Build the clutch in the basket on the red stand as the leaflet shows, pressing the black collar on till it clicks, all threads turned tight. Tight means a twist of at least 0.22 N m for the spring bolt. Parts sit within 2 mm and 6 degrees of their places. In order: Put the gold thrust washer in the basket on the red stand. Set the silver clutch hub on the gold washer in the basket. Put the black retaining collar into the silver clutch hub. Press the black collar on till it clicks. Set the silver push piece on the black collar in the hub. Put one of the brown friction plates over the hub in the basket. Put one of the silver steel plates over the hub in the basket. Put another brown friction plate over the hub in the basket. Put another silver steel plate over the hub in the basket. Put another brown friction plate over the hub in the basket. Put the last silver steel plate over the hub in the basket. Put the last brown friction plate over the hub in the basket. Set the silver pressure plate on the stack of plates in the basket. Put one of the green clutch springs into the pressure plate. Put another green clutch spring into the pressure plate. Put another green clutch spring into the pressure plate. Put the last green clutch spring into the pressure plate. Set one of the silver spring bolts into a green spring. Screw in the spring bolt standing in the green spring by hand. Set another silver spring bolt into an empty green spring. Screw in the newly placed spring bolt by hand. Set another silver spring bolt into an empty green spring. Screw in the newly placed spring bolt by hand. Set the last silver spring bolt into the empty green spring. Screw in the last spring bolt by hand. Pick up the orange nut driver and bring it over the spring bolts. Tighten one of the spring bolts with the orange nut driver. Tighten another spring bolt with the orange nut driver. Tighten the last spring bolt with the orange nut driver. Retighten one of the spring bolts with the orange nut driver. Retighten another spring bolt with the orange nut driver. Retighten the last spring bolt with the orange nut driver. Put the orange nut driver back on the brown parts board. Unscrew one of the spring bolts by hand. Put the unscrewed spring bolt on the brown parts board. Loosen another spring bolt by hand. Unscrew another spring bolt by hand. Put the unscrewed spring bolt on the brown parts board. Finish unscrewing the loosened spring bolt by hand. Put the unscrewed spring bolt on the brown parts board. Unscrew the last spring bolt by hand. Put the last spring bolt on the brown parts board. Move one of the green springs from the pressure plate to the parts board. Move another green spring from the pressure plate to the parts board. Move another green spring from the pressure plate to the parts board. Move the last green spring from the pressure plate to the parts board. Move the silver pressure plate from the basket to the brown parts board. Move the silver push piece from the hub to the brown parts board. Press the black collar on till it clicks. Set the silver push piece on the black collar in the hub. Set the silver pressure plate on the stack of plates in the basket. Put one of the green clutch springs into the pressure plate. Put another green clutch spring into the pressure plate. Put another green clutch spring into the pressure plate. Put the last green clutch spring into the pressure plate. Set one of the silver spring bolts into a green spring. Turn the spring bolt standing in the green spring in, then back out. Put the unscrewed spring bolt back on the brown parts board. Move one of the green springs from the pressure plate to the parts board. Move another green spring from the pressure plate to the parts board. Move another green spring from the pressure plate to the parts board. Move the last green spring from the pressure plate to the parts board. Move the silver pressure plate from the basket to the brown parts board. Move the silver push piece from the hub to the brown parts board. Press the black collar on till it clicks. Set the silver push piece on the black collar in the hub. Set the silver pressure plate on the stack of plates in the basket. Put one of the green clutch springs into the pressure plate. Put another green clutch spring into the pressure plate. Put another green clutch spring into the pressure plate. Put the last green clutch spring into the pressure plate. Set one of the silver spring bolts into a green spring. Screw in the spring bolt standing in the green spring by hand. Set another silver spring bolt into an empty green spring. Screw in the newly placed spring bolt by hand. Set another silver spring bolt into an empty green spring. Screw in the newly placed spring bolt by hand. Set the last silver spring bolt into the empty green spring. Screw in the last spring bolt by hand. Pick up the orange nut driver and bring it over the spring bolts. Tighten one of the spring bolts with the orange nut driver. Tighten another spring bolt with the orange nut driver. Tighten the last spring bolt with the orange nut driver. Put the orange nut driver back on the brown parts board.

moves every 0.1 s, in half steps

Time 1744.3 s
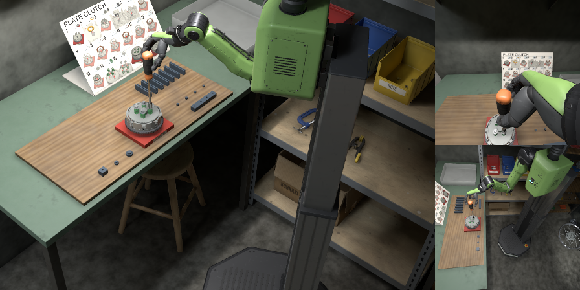C543 R458784658455586475451500587051t516514624i523580625m506580625r490540565e552788646

R500500500502498498500
R498498498504494494500
R494498496507490488500
R492496496511486483500
R492496496513482481500
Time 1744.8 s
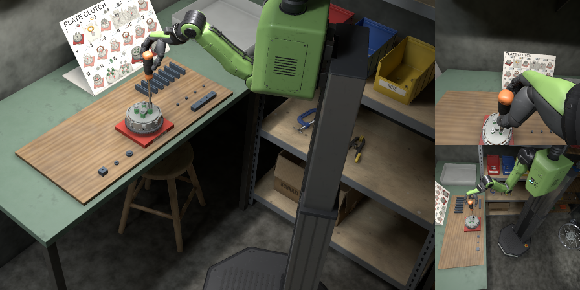C543 R458784657463590477446499584051t515514624i523580625m506580625r490540566e547788646

R492496496513478481500
R494496496515478481500
R496496496515476483500
R496498496515476485500
R496498496513476485500
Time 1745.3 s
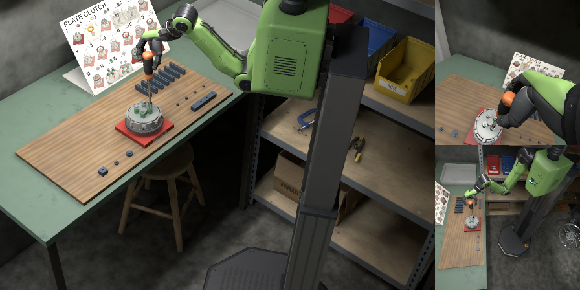C543 R457784657482597483430499571051t515514624i523580625m506580625r490540566e539786645

R496498498513476487500
R498500498515474487500
R498500498515474489500
R498498496515474489500
R498500496516474491500
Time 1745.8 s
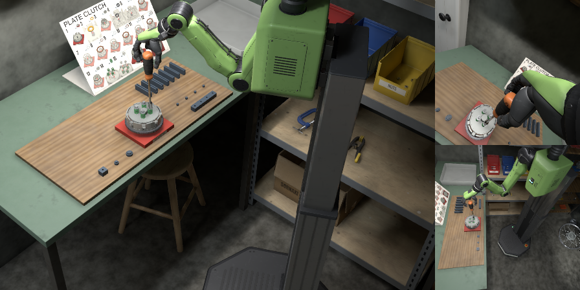C543 R457784657495600494415499553051t515514624i523580625m506580625r490540566e534785643

R498500496516474491500
R498500496516474493500
R498498496516474493500
R500500496516474495500
R500500496516474495500
